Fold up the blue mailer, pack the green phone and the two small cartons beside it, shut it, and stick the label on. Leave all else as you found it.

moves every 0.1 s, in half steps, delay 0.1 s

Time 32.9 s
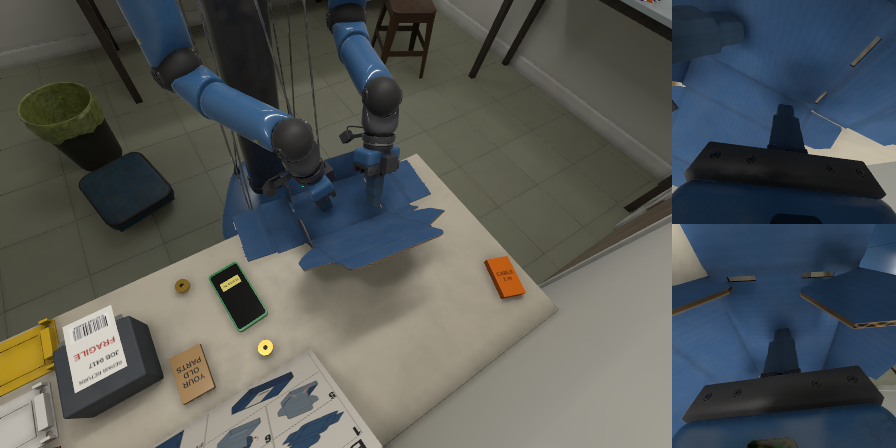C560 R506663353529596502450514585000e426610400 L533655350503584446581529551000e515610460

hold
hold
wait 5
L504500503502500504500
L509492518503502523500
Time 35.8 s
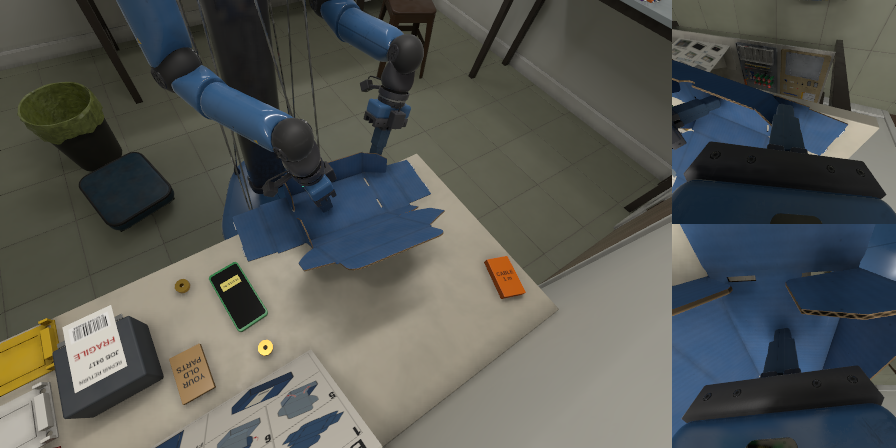C560 R506663353529596502450514585000e426610400 L536653387485592463588530538000e505608476

L452494462511502513500
L447504475510500511500
L447512488508500507500
L453520501507500505500
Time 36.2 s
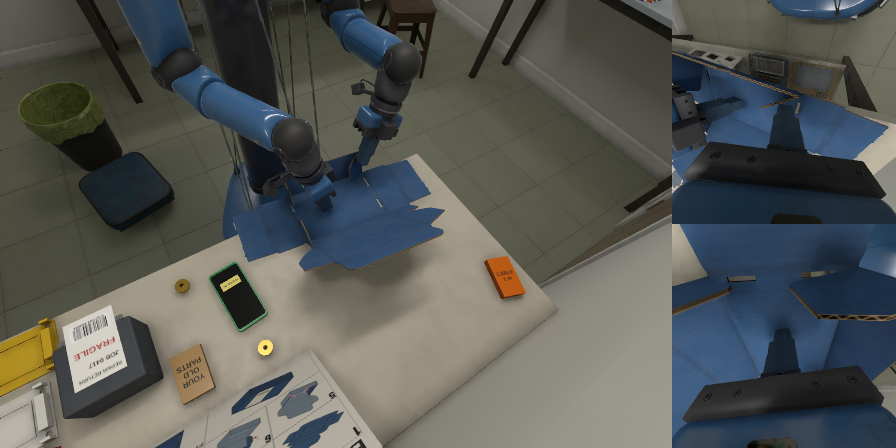C560 R506663353529596502450514585000e426610400 L525651378477593471586533540000e511609469

L462524508506500504500
L479516506504500503500
hold
hold
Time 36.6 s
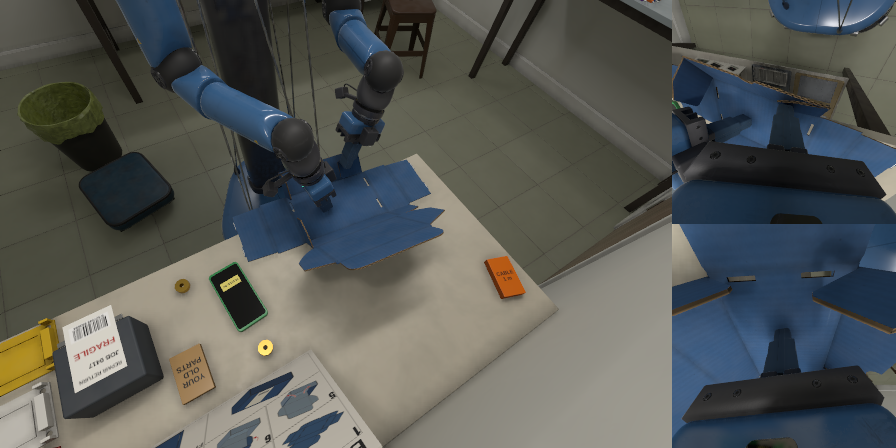C560 R506663353529596502450514585000e426610400 L517655379475594475585534541000e512609470

hold
hold
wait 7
L507498496
L530486489497506499500
